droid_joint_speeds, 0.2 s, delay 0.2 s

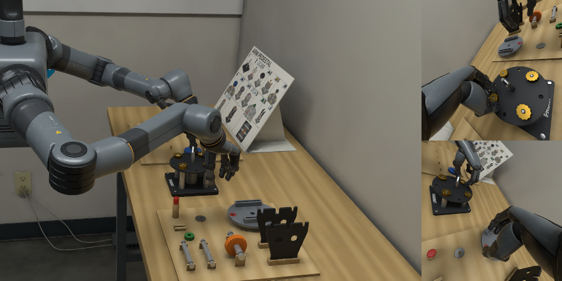R joints 30 74 -30 118 77 -58 4, 565 -235 994, 0 1 -100, 76 64 1, 40, tips 16 18 123, 26 75 125, 6 75 125, -13 40 67. L joints 48 46 -55 112 47 -64 32, 575 20 955, 1 -1 -100, -78 63 -2, 20, tips 16 -28 124, 25 -64 125, 6 -65 125, -13 -40 67. Torso joints 672. Base. Camera 171 -1664 1723, 23 89 -39, 97 -22 6

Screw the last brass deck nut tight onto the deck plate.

[0.00, 0.00, 0.00, -0.01, 0.01, 0.00, -0.01, 0.58, 0.000, 0.000, 0.000, 0.000, 0.000, 0.000, 0.000, 0.000, 0.000, 0.000, 0.000, 0.000, 0.00, -0.01, 0.00, -0.01, 0.00, 0.00, 0.00, 1.00, 0.013, -0.091, -0.049, -0.003, 0.047, -0.021, 0.000, 0.045, -0.024, 0.000, 0.000, -0.010, 0.000, 0.000, 0.000, 0.00]
